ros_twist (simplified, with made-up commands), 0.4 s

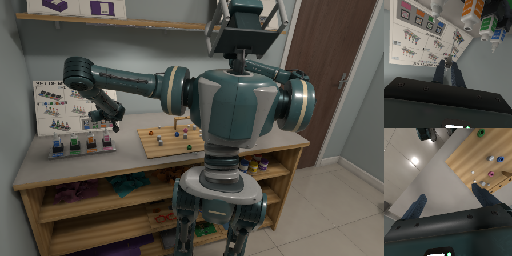R 417 3 256, 0 0 -100, 0 100 0, 110. L 183 644 184, 46 82 -35, -87 48 0, 17. Base. Camera -767 36 663, 89 11 -44, 17 -98 8

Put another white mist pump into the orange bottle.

right_twist: {linear: {x: 0.000, y: 0.000, z: 0.000}, angular: {x: 0.00, y: 0.00, z: 0.00}}
right_gripper: {position: 0.110}
left_twist: {linear: {x: -0.037, y: 0.013, z: -0.002}, angular: {x: 0.40, y: -0.20, z: 0.00}}
left_gripper: {position: 0.014}
cmd_vel: {linear: {x: 0.000, y: 0.000}, angular: {z: 0.000}}
